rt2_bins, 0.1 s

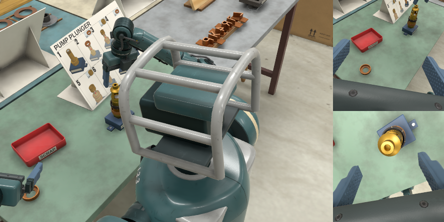R 510 -335 219, 18 7 -98, -35 -93 -13, 85. L 388 181 375, 49 -77 -40, -87 -48 -15, 110. Base. Camera -194 427 1027, 40 -61 -69, -84 -54 -1

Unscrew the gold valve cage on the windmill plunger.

0 131 127 128 125 140 122 58 128 128 128 128 128 128 0 128 128 128
